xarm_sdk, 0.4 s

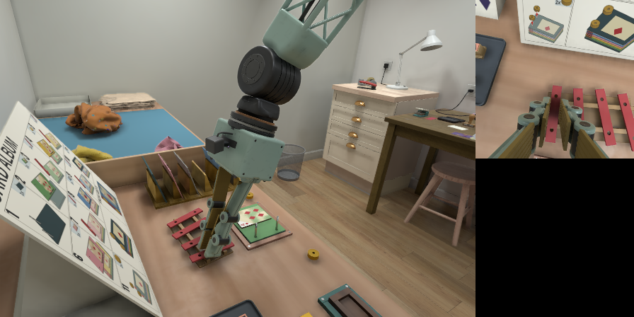R 751 -576 840, 34 3 -94, 6 -100 0, 16. Base. Camera 927 -168 1218, -45 -80 -40, -88 48 3
arm.set_servo_cartesian([750.6, -576.0, 839.6, -179.8, -20.1, 3.6])
arm.set_gripper_position(79)
base.move(0.0, 0.0, 0.0)

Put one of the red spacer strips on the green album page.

arm.set_servo_cartesian([747.7, -575.9, 864.0, -179.8, -20.1, 3.6])
arm.set_gripper_position(65)
